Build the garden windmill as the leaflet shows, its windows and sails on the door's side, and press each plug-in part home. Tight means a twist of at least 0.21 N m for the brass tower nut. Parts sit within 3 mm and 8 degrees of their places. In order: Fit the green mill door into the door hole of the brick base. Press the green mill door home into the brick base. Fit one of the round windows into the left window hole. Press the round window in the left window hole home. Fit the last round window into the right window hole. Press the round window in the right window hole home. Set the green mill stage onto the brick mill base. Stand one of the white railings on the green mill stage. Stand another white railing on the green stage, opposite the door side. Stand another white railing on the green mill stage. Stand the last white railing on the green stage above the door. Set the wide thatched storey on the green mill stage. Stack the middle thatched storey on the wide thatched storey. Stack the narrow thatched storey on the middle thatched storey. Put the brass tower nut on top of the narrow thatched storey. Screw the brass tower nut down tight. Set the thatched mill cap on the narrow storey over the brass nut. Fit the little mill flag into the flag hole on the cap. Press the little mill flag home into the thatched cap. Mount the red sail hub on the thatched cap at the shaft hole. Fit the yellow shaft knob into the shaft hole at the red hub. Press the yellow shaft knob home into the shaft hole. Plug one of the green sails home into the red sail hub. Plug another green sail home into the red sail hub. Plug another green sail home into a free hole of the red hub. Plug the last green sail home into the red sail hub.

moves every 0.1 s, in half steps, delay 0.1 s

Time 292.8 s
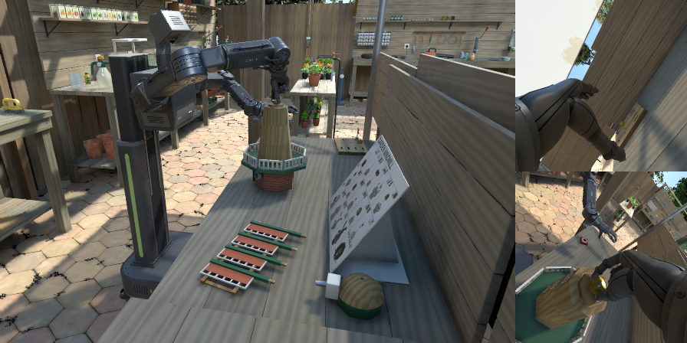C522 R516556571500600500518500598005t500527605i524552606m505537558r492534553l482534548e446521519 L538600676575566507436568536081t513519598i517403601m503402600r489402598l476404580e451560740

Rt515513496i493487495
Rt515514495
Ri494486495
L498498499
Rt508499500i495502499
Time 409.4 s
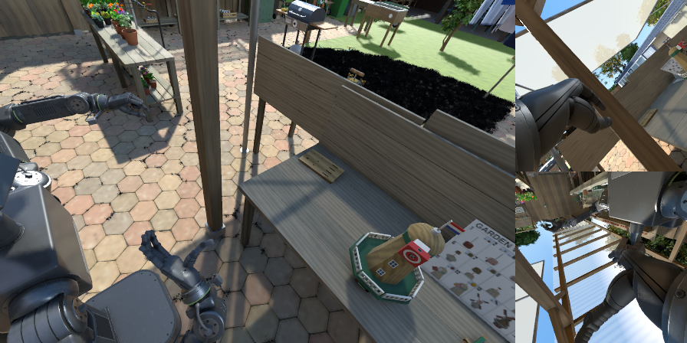C547 R469619308507432573401502511080t513469589i518610590m503611591r490611588l474606569e456687221 L404626433575563519437577490007t513475604i513447605m505463562r492466555l482467550e288631398

B500544500
B500549500
B500552500
B500556500
B500559500
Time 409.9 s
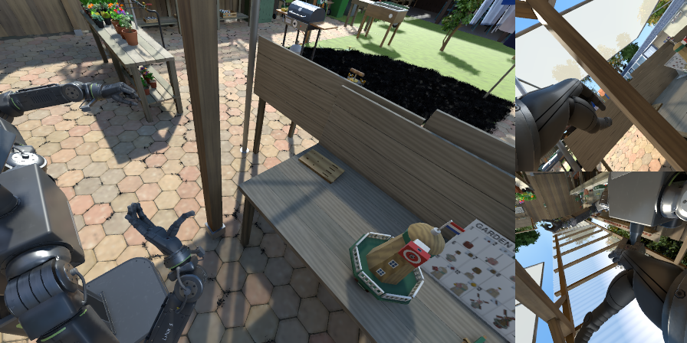C547 R454619327507432573401502511080t513469589i518610590m503611591r490611588l474606569e441687240 L389626452575563519437577490007t513475604i513447605m505463562r492466555l482467550e273631417

B500562500
B500564501
B500567501
B500569500
B500571500
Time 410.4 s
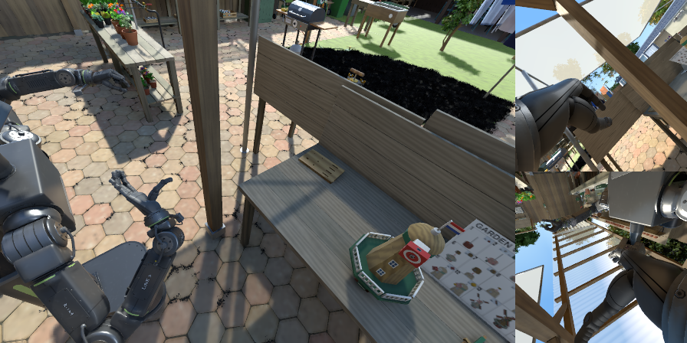C547 R433619353506432573401502510080t513469589i518610590m503611591r490611588l474606569e420687266 L368626478575563519437577490007t513475604i513447605m505463562r492466555l482467550e252631443

B500573500
B500574500
B500574500
B500574500
B500575500
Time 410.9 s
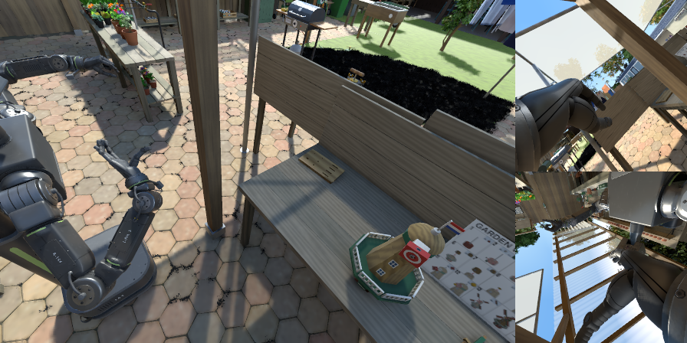C547 R409619383506432573401502510080t513469589i518610590m503611591r490611588l474606569e396687296 L343626508575563519437577490007t513475604i513447605m505463562r492466555l482467550e228631473

B500575500
B500574501
B500573501
B500572500
B500570500
